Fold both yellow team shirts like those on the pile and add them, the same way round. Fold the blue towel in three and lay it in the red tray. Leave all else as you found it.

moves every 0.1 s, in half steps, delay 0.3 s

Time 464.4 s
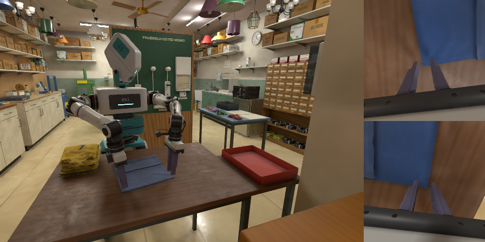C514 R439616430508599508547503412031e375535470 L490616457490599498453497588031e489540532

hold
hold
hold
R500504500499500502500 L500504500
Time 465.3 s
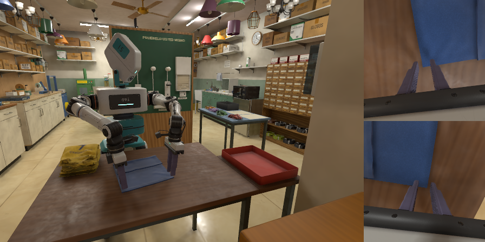C514 R439618430507599508547503412031e376535470 L490618457490600498453497588031e488540532

R502518501499500502500 L500520500
R502518501 L500516500501500498500
R502514501 L500514500
R500510500498500499497 L498510499501500498497
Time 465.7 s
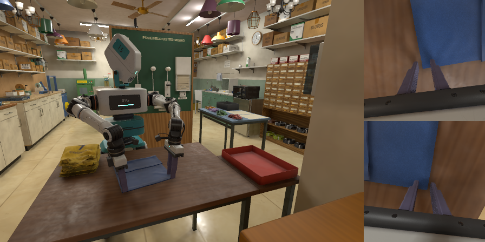C514 R439622430507600507547503412031e377537470 L490622457490600498453497588031e487543532

hold
R497504501502500501494 L499504502
L499504502501500503494
R499504504502500501490 L499504504501500503493
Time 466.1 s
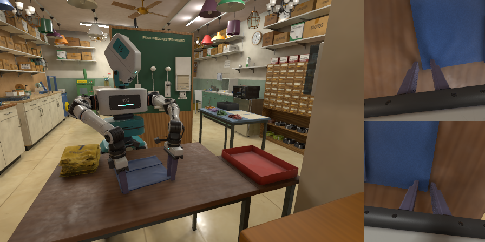C514 R439624430507600506547502412031e378538470 L490624457492600499453497588031e486544531

R499504504502500501493 L499504504502500501500
R499504504502500501494 L499504504502500501494
R499504504 L499504504
R497504503502500501497 L499504504502500501497
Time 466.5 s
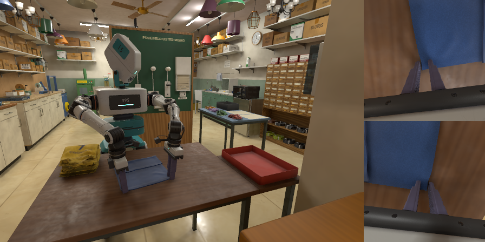C514 R439624431506600508547504412018e378538471 L490624458491600500453496588021e486544531

R497504503 L499504504
R497506503502500501497 L497504503502500501497
R497504503 L499504504
R499504504501500503497 L499504504502500501497
